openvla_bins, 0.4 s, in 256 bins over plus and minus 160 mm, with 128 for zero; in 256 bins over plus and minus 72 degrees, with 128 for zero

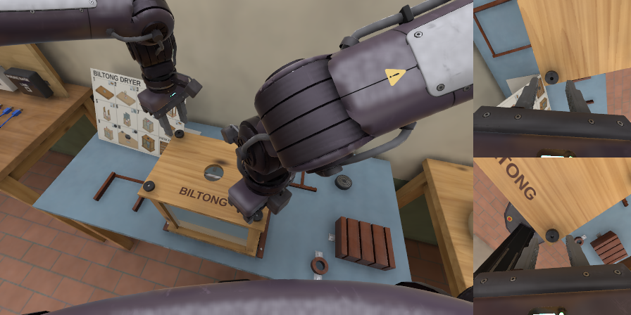R 42 101 421, 0 58 81, 74 -54 39, 44. L -158 -86 557, 0 59 81, -58 66 -48, 44. Base. Head -4 54. Camera 740, 0 -58 -81

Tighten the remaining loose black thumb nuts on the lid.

128 130 131 128 79 59 101 128 130 130 129 81 63 103 128 128 128 128 128
